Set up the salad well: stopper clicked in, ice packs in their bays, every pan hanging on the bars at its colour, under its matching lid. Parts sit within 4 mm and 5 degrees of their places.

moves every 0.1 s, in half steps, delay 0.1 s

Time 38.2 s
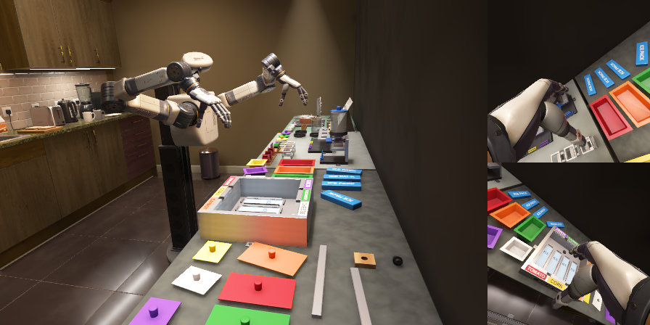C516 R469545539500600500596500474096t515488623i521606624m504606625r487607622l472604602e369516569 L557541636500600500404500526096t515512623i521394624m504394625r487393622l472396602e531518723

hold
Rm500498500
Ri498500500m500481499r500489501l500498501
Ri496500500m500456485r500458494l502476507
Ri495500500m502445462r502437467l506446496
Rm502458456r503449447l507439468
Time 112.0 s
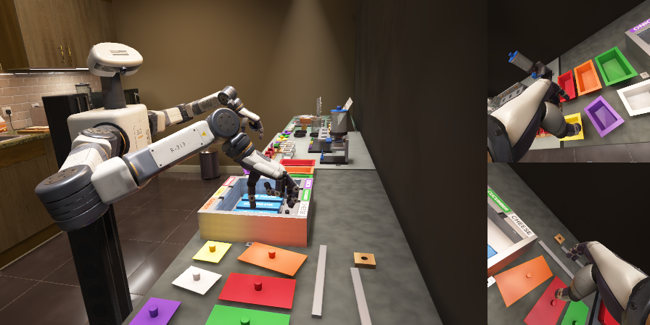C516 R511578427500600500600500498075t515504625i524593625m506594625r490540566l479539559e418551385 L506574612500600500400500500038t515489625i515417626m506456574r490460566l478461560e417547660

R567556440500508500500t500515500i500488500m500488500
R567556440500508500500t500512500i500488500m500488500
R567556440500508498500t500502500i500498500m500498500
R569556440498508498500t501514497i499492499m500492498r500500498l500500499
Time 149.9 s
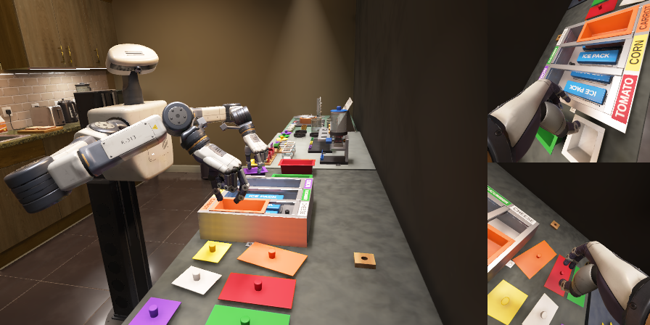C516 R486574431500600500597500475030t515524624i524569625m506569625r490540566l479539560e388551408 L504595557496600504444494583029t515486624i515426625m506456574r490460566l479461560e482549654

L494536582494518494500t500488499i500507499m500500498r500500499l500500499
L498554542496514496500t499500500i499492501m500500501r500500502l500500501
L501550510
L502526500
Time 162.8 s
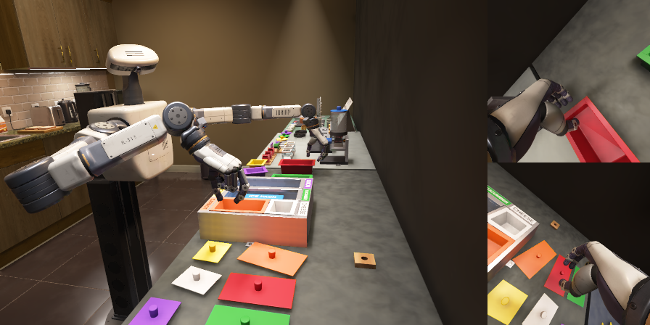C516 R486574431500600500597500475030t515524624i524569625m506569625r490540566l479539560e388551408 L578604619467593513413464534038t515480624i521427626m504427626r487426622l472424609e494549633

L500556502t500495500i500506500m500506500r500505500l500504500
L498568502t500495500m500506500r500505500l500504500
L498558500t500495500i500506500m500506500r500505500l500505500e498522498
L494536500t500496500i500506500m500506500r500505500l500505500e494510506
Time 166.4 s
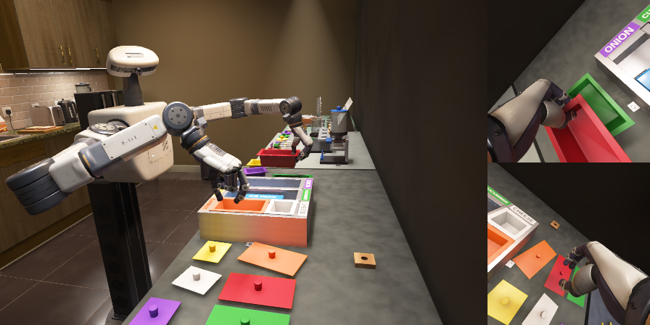C516 R486574431500600500597500475030t515524624i524569625m506569625r490540566l479539560e388552408 L551593574466593514413463533000t516463624i523449626m504450625r487452622l473451610e492542638

L447484409
L447484409t500477491i496515494e517486451
L447484407500500502500e517484445
L447484409e515484443
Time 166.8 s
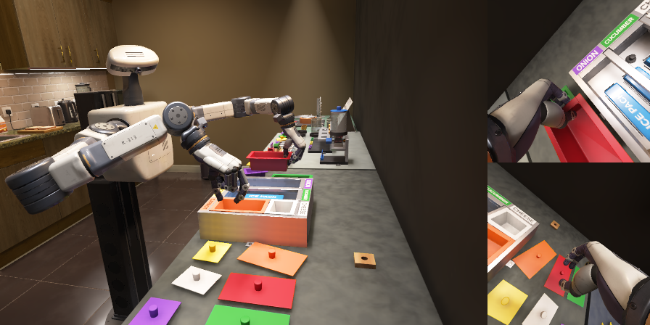C516 R486573431500600500597500475030t515524624i524569625m506569625r490540566l479539560e388552408 L538589552465593514414462533000t516462624i520448626m504450625r487453622l473451610e495540629

L445484407500500504500e514486433
L449488413
L460506430
L473526453
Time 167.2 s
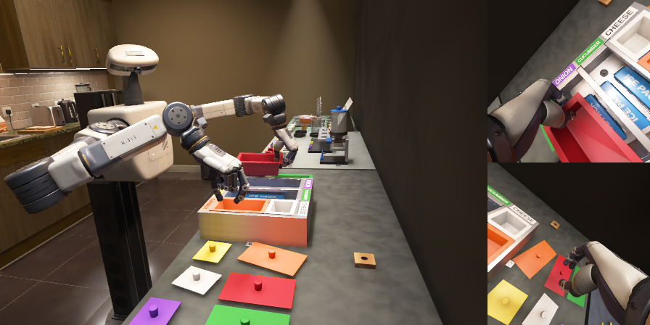C516 R486574431500600500597500475030t515524624i524569625m506569625r490540566l479539560e388551408 L527587533464592514414461533000t515462624i518448626m504450624r488454621l473451610e498537616

L487524479
hold
hold
hold
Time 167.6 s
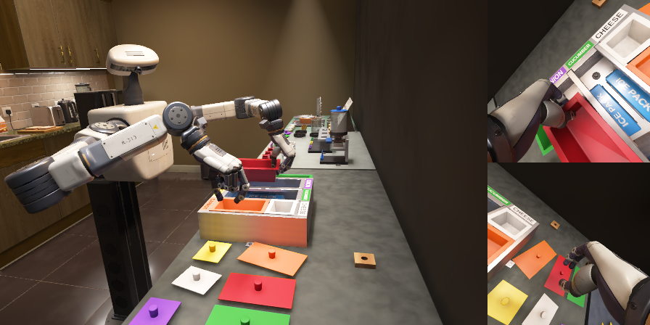C516 R486574431500600500597500475030t515524624i524569625m506569625r490540566l479539560e388551408 L525590529464592514414461533000t515462624i518448626m504450624r488454621l473451610e499539611

Lm501504498r500501500
L500500500498502502500
L500502500496506502500
L500504502492510502500
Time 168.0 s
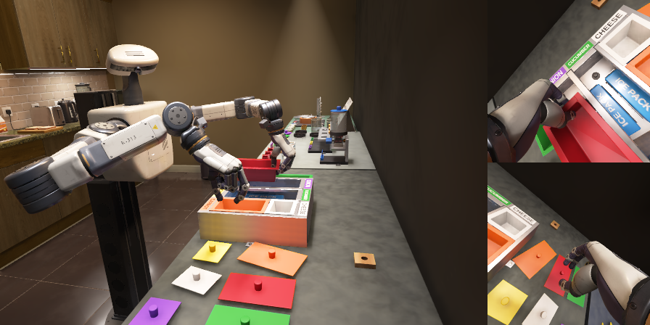C516 R486574431500600500597500475030t515524624i524569625m506569625r490540566l479539560e388551408 L525590529463592514415461534000t515462624i518448626m504450624r487454621l473451610e499539611

L498508502490512503500
L498520502492510502500i502516493m500503499
L498538500496506500500
L498550500498502498500
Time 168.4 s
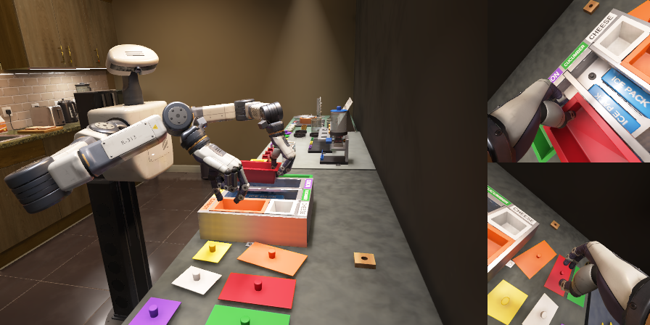C516 R486574431500600500597500475030t515524624i524569625m506569625r490540566l479539560e388551408 L525594529464593511418463543000t515462624i519448626m504450625r487453622l473451610e499542614

L496552500e498520508
L496548502498500498500e498516508
L496540502
L494530502500500498500
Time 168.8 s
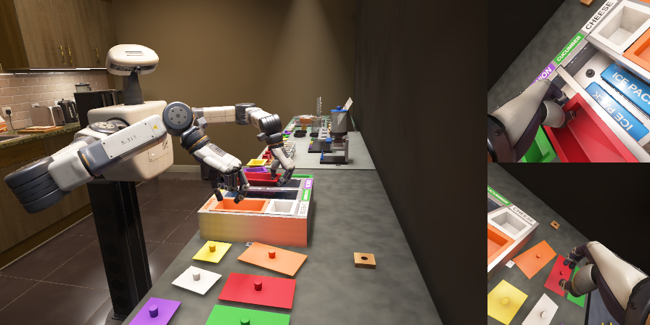C516 R486574431500600500597500475030t515524624i524569625m506569625r490540566l479539560e388551408 L524604529465593510417465544000t515462624i520448626m504450625r487453622l473451610e499547615

L496520502
L496512502
hold
hold
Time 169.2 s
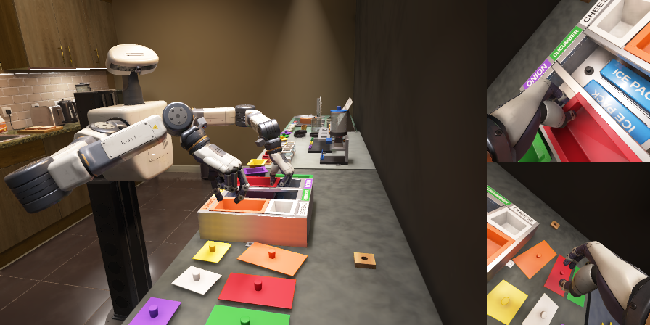C516 R486574431500600500597500475030t515524624i524569625m506569625r490540566l479539560e388551408 L523608529466594510417466543000t515462624i520447626m504450625r487454621l473451610e499549616

L500502500t500478490r500499500
hold
L500502500500500500500t500483493i500512495m500502499
Lt500494499i500504499m500501500r500501500
L500500500t500501500i500499500m500499500r500499500l500499500
Lt500503500i500497500m500496500r500497500l500496500
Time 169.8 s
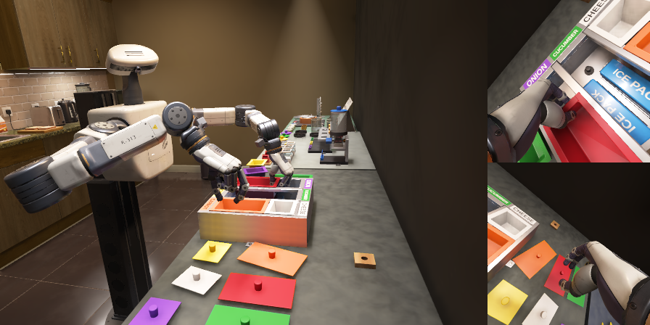C516 R486574431500600500597500475030t515524624i524569625m506569625r490540566l479539560e388551408 L523608529467594510417466543000t516462624i521447626m504450625r487453621l473451610e499549616

Lt500504500i500495500m500494500r500495500l499495500
Lt499516499i500482499m500484500r500481501l499479500
Lt499517500i499480499m500480501r499476501l500478500
Lt500511500i500485499m500486500r500483500l501482500
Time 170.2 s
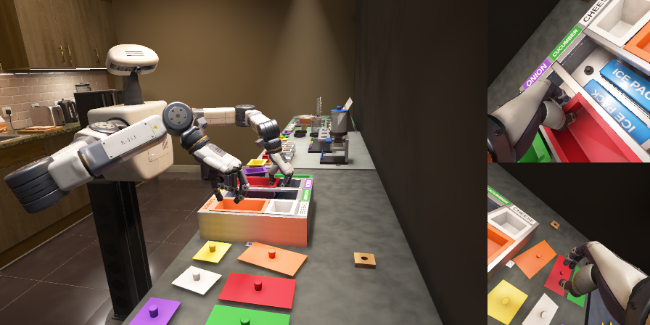C516 R486574431500600500597500475030t515524624i524569625m506569625r490540566l479539560e388551408 L523608529466594510417465543012t516469625i521441626m504443625r487446622l472443610e499549616

Li500494500m500492500r500490499l501491499
L502496498
L504488498i500501500
L506468498
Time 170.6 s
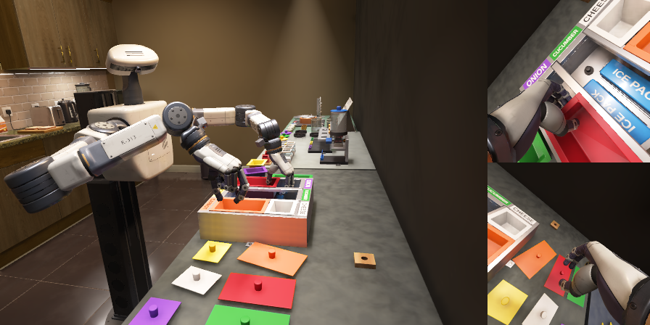C516 R486574431500600500597500475030t515524624i524569625m506569625r490540566l479539560e388551408 L523608529466594510417465543038t515480625i521426625m504428625r487428622l473425609e499549616

L504450506498500496500
L499442522495500490500
L496448542493498482500
L495464564488498473500
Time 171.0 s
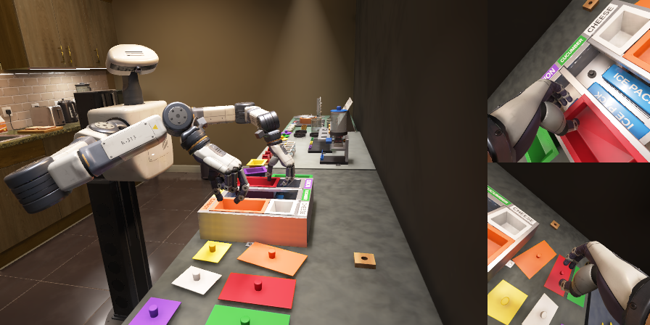C516 R486574431500600500597500475030t515524624i524569625m506569625r490540566l479539560e388551408 L524601530468594509416468544038t515480625i521427625m504427625r487426621l473424609e498545619

L494482576486496467500e466492604
L492490583486496465500
L490492581486496467500
L490494581486496467500
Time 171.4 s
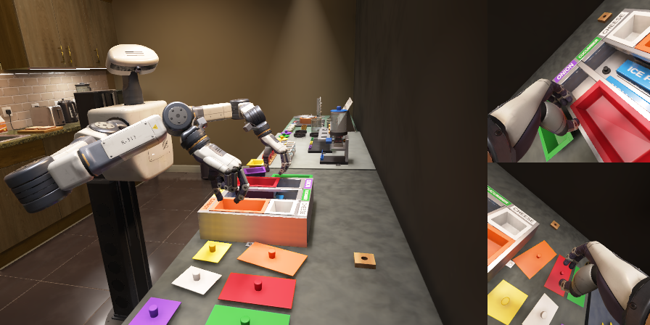C516 R486573431500600500597500475030t515524624i524569625m506569625r490540566l479539560e388551408 L524594545492600500410493543038t515480625i521427625m504427625r487426621l473424609e491543639

L492494579486496465500
L492498577486496465500
L492508569486496465500
L495526550488496465500
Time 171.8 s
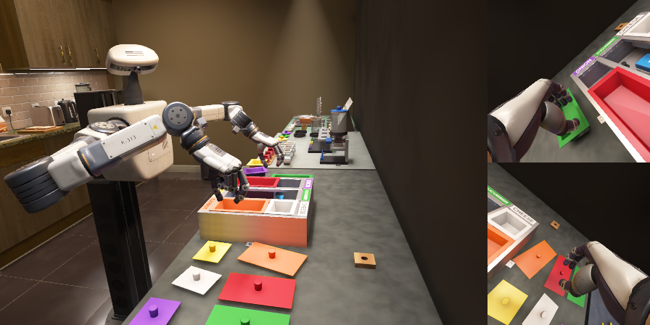C516 R486574431500600500597500475030t515524624i524569625m506569625r490540566l479539560e388551408 L523593561518598490411520540038t515480625i521427625m504427625r487426621l473424609e477548659

L496544532488498467500
L495558514491498474500
L496556504495498482500e494526502
L500532500e502512498
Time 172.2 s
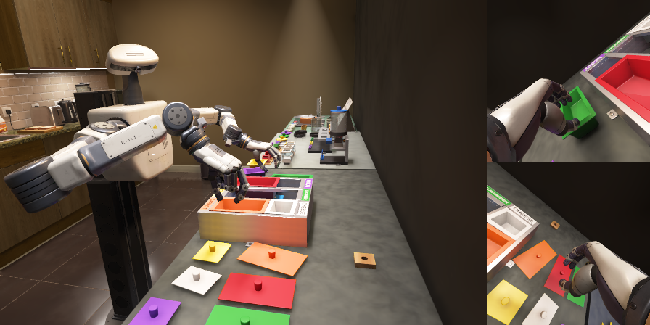C516 R486574431500600500597500475030t515524624i524569625m506569625r490540566l479539560e388551408 L522599569538591483417542536038t515480625i521427625m504427625r487426621l473424609e467555668

hold
L500500500500500500500
L500500500
Lt500497500i500502500m500502500r501502500l500503500
L502520500t500494500i500505500m500504500r501505500l500505500
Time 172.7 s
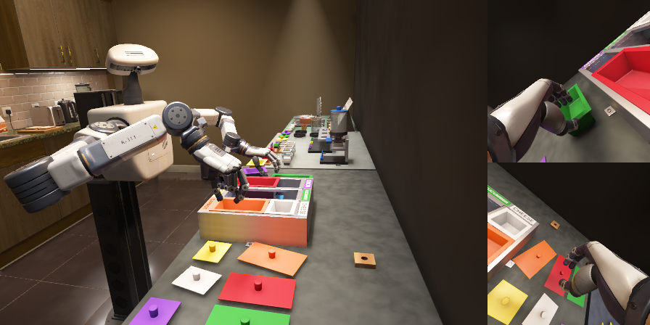C516 R486574431500600500597500475030t515524624i524569625m506569625r490540566l479539560e388551408 L522604569543588482419547535038t515480625i521427625m504427625r487426621l473424609e467556667

L502548500498500500500m500504500l500505500
L500564502t499495500i500505500m500504500r500504500l500505500
L500562502t499495500i500505500m500504500r500504500l500505500
L504542500t500495500i500505500m500504500r500504500l500505500
